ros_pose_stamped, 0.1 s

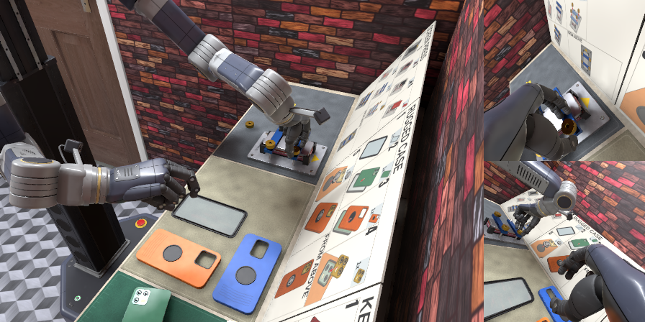R 437 -140 142, 39 35 -85, 63 56 53, 37, tips 15 20 125, 24 73 125, 6 73 125, -10 40 66, -21 39 59. L 561 171 68, 1 -1 -100, -11 -99 1, 34, tips 15 -23 124, 23 -72 126, 6 -72 125, -10 -40 66, -21 -39 60. Base. Camera 755 -508 635, -34 67 -66, 91 42 -3
right_pose: {position: {x: 0.4369, y: -0.1399, z: 0.1423}, orientation: {x: 0.394, y: 0.877, z: 0.250, w: 0.112}}
right_gripper: {position: 0.0374}
right_thumb: {thumb_x: 0.0152, thumb_y: 0.0202, thumb_z: 0.1247}
right_index: {index_x: 0.0237, index_y: 0.0727, index_z: 0.1252}
right_middle: {middle_x: 0.0060, middle_y: 0.0726, middle_z: 0.1252}
right_ring: {ring_x: -0.0097, ring_y: 0.0401, ring_z: 0.0664}
right_little: {little_x: -0.0210, little_y: 0.0387, little_z: 0.0594}
left_pose: {position: {x: 0.5610, y: 0.1714, z: 0.0681}, orientation: {x: 0.998, y: -0.057, z: 0.003, w: 0.003}}
left_gripper: {position: 0.0341}
left_thumb: {thumb_x: 0.0151, thumb_y: -0.0225, thumb_z: 0.1242}
left_index: {index_x: 0.0235, index_y: -0.0716, index_z: 0.1256}
left_middle: {middle_x: 0.0059, middle_y: -0.0716, middle_z: 0.1250}
left_ring: {ring_x: -0.0097, ring_y: -0.0401, ring_z: 0.0660}
left_little: {little_x: -0.0213, little_y: -0.0391, little_z: 0.0596}
base: {forward: 0.0000, left: 0.0000, turn_left: 0.000}

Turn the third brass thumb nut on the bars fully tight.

right_pose: {position: {x: 0.4369, y: -0.1401, z: 0.1423}, orientation: {x: 0.394, y: 0.877, z: 0.251, w: 0.111}}
right_gripper: {position: 0.0371}
right_thumb: {thumb_x: 0.0153, thumb_y: 0.0203, thumb_z: 0.1247}
right_ring: {ring_x: -0.0098, ring_y: 0.0409, ring_z: 0.0660}
right_little: {little_x: -0.0207, little_y: 0.0388, little_z: 0.0594}
left_pose: {position: {x: 0.5600, y: 0.1701, z: 0.0682}, orientation: {x: 1.000, y: -0.002, z: -0.001, w: 0.001}}
left_thumb: {thumb_x: 0.0152, thumb_y: -0.0223, thumb_z: 0.1242}
left_index: {index_x: 0.0235, index_y: -0.0714, index_z: 0.1255}
left_middle: {middle_x: 0.0059, middle_y: -0.0720, middle_z: 0.1250}
left_ring: {ring_x: -0.0097, ring_y: -0.0400, ring_z: 0.0660}
left_little: {little_x: -0.0214, little_y: -0.0392, little_z: 0.0587}
